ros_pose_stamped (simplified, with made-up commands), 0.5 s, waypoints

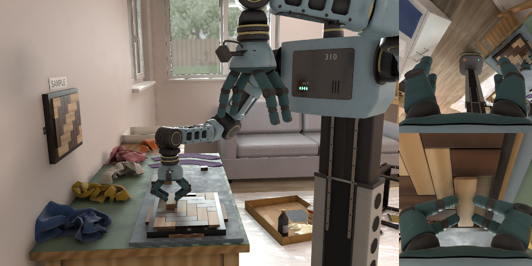R 429 -347 41, -1 0 -100, 77 -64 -1, 20, tips 19 -18 108, 19 18 109, -19 18 109, -19 -18 108. L 560 109 396, 0 0 -100, 0 -100 0, 112, tips 19 66 131, 19 -66 131, -19 -66 131, -19 66 131. Camera 1074 537 491, -65 -74 -20, -75 66 -2
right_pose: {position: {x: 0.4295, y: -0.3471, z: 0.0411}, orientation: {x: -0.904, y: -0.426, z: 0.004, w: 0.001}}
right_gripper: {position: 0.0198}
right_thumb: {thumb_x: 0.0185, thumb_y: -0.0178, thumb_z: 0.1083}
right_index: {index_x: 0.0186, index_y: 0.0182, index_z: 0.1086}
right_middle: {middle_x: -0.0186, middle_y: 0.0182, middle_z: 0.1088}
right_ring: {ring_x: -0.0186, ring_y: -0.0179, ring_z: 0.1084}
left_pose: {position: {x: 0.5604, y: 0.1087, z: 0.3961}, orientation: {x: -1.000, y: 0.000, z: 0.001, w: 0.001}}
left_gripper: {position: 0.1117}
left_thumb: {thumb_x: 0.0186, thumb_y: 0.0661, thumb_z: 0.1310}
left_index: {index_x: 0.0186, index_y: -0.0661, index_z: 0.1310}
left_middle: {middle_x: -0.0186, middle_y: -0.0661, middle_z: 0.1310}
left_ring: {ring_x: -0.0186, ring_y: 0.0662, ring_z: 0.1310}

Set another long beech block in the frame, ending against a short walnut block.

right_pose: {position: {x: 0.4291, y: -0.3443, z: 0.0304}, orientation: {x: -0.904, y: -0.427, z: 0.003, w: 0.001}}
right_gripper: {position: 0.0051}
right_thumb: {thumb_x: 0.0185, thumb_y: -0.0109, thumb_z: 0.1034}
right_index: {index_x: 0.0186, index_y: 0.0072, index_z: 0.1016}
right_middle: {middle_x: -0.0186, middle_y: 0.0071, middle_z: 0.1017}
right_ring: {ring_x: -0.0186, ring_y: -0.0069, ring_z: 0.1015}
left_pose: {position: {x: 0.5605, y: 0.1088, z: 0.3961}, orientation: {x: -1.000, y: -0.001, z: 0.001, w: 0.000}}
